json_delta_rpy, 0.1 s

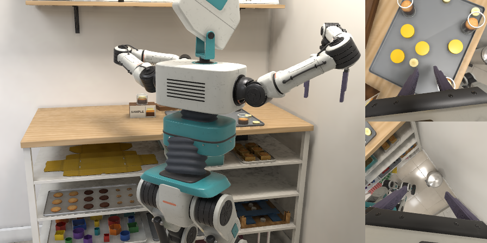R 340 -399 234, 0 0 -100, 0 -100 0, 128. L 408 254 73, 25 -6 -97, -19 -98 1, 50. Base. Camera -1274 -777 560, 81 53 -27, 55 -84 1

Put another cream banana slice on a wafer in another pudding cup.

{"left": {"position": {"x": 11.6, "y": 9.9, "z": -5.1}, "rotation": {"roll": -0.5, "pitch": -1.3, "yaw": -2.9}}}
